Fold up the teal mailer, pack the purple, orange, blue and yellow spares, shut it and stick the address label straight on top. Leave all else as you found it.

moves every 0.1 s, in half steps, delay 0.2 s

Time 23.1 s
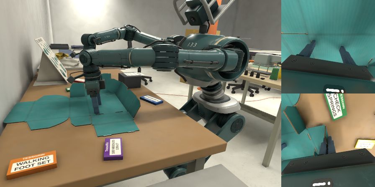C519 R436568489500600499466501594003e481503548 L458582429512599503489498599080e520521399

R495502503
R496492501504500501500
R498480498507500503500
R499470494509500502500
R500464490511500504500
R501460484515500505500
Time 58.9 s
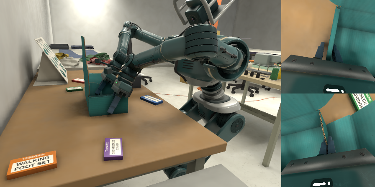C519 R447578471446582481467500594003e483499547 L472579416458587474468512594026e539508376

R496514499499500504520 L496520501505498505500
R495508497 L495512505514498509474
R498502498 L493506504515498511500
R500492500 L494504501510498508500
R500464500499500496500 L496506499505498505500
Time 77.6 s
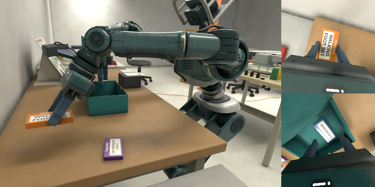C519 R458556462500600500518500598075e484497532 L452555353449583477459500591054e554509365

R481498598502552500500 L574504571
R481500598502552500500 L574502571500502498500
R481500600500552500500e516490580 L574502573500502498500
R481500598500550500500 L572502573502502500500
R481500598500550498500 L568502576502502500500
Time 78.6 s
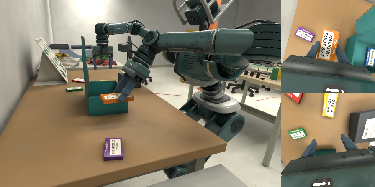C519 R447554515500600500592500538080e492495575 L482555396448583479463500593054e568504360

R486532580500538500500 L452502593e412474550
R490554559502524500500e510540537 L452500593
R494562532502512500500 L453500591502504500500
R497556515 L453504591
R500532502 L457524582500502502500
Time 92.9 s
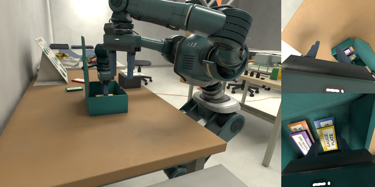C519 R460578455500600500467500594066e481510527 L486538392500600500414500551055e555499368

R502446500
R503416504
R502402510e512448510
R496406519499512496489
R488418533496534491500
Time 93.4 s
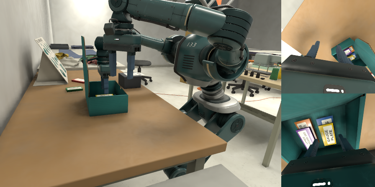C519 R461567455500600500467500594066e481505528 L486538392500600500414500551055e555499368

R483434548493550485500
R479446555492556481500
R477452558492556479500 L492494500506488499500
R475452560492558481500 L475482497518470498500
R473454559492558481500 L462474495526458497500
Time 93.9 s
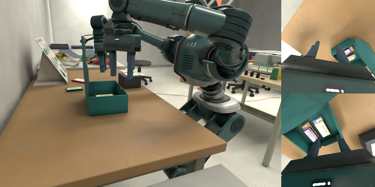C519 R458546465509599493499507600055e483497538 L486538392500600500414500551055e555499368

R470454555492558481500e510488547 L460472496528454496500
R463458548492558481500 L460472496528452496500
R455460540492560481500 L460472496528452498500
R446470527492558481500 L457476499526452499500
R440474516492558481500 L453480499526452497500
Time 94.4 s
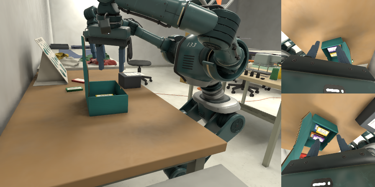C519 R448532482519595475559509580055e485495553 L476530391498597525401496511055e547499372

R436482509492558481500 L446496507526456497500
R435492503492558481500 L438520519522462500500
R449518492495544487500 L448542527516472499500
R471552479497520495500 L469556531
R492568471 L484558530e503520493
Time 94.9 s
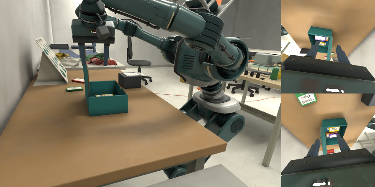C519 R433527485518589459591501541055e483497549 L463529392488590543404500473055e541502377

R503560475500500500500 L490550522
R505538485 L497530515500500502500
R503516493 L499514506
R502504500
hold
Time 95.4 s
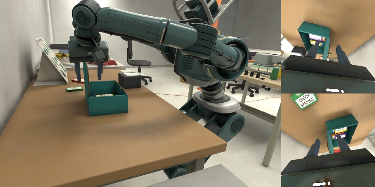C519 R430541479517588456594498533055e481503547 L458542399486588545406502467055e539507376

hold
R500500500500500500460 L500500500500500500460
R500500500500500500460 L500500500500500500460
R500500500500500500460 L500500500500500500460
R500500500500500500460 L500500500500500500460
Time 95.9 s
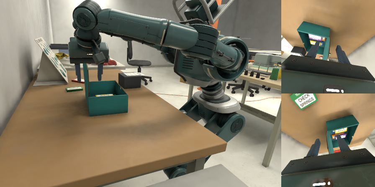C519 R430541479517588456594498533051e481504548 L458542399486588545406501467053e539507376

R500500500500500500467 L500500500500500500465
hold
hold
hold
hold
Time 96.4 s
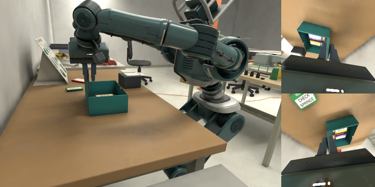C519 R430541479517588456594498533006e481504548 L458542399486588545406501467008e539507376

hold
R504498501500508502500 L504498501500492500500
R511498504500522502500e510480541 L511498504498478502500
R521500504500538502500 L520500510499462504500
R531500504499550504500 L527500515499450504500
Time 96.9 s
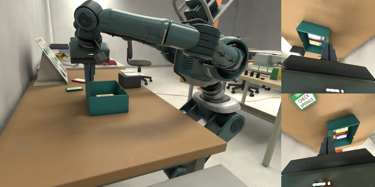C519 R431541480514588455596499528002e481503549 L459542400483588544407501463002e540507375

R537500503499560504500 L531500520499440504500
R540500498498566502500 L529500525499434506500
R541500492496568503500 L526502529501432506500e546472487
R540502488496568503500e537440509 L523502532501432506500
R538502484496568501500e536430485 L519502535501432506500
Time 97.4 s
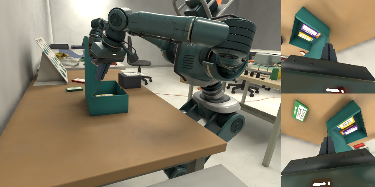C519 R439542480485587453597504476002e489495567 L466542405459587527439497421002e557504365

R534502479494568501500 L516504538502432508500
R532504475494570501500e524438448 L510504539504432507500
R529504474494570501500e508462441 L504504538504432507500
R523504471494568501500e499478435 L499504537504434507500
R518504470492564502500 L495504536504436507500
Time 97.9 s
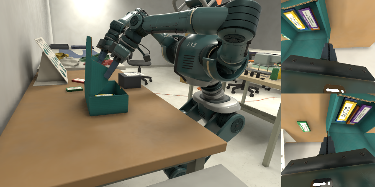C519 R449543475456584468562503422002e498478563 L470543414446584498500497400002e559494368

R516506478491548508500e506480440 L499506527501452514500
R517512494489522518500e502494477 L509514516496478521500
R519520504489506529500e496504499 L516520509489494529500
R520524506490502533500e486518501 L518526507488498533500
R518528507491500535500e476528495 L518530507487500535500
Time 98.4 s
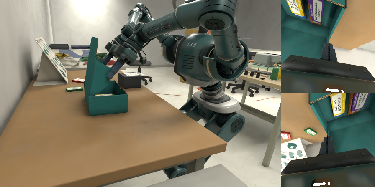C519 R454546471435573481526498404002e498473549 L472546422437574475539502408002e550487378

R515530505489500535500 L517532505487500535500
R513528505490500533500 L515530505488500533500
R511524504491502528500 L511526504489500529500
R509522502493502524500 L507522505491500524500
R506518501494500520500e487520464 L505520505494500520500
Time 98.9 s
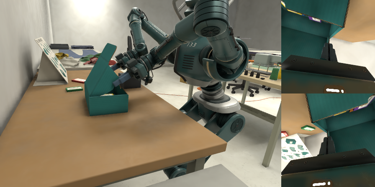C519 R459553472415547474527496404002e492481544 L476554423418547468538504408002e544493379

R504512499497500513500 L505514503497500513500
R502504498499500506500 L502506502497500507500
R500502500
hold
hold
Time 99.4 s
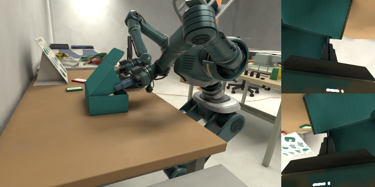C519 R460556472411536472528495404002e489484538 L477557423413537466538505408002e539497380

R500500500502500500515
hold
hold
hold
hold
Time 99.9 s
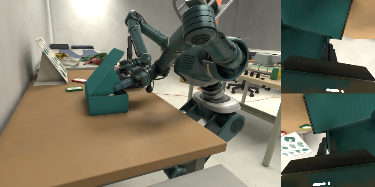C519 R460556472411537472528496404018e489484538 L477557423413537466538504408002e539497381

hold
R516498507
R545494519
R544488544505500485500e519472545
R512480571518502456500e547448621
R492466569529488453500e557464660
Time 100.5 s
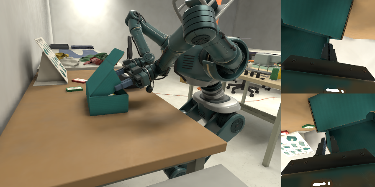C519 R466556475412538472528496404017e490484539 L477557423413537467537505407002e539497380

R487450537538462478500e541504643
R485442517545444499540e539508602
R484440511548438507500e547490570
R486440509547438509500e548480547
R487442507544442507500e536490538
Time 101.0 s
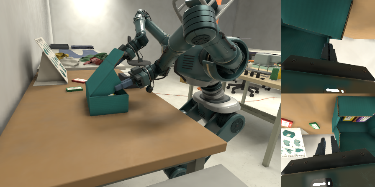C519 R463542488431566469558524422028e504477575 L477557423413537467538505407002e540497380

R485440499546444507500e507512525
R482440481549444502500e482512491
R480440461553444498500
R480440441556446495500
R481442426556450493500
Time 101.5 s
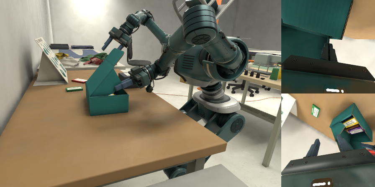C519 R459527486445577467583548472057e507478578 L477557423413537466538505408002e540497380

R485450417552452494500
R495466415540462496500
R509494414522480498500
R517514415
R516518429
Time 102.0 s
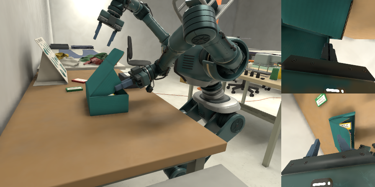C519 R457515462461591486586542530057e500471542 L477557423413537467538505407002e539496380

R521520451498502500500
R532528485501500494500e504498489
R538538507503500487500
R531538512506500480500
R522542508509500474500
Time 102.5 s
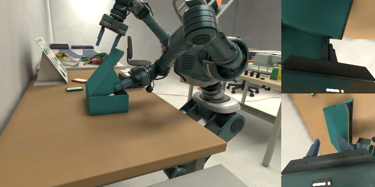C519 R463521452464592487587539531057e500471532 L477557423413537467538505407002e539496380

R515548505510500469500
R511554504510500469500
R502556502510500469500
R494552499511500471500
R489546496511500473500
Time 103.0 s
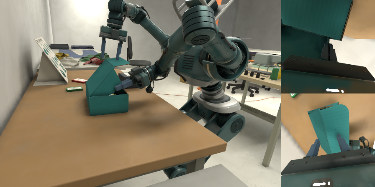C519 R468534454491599496594510532057e494480528 L477557423413536466538504407002e539497381

R485538497507500482494
R487526497499500504500
R487516498493500524487
R489512498490500531500
R489510496489500529490e511472524
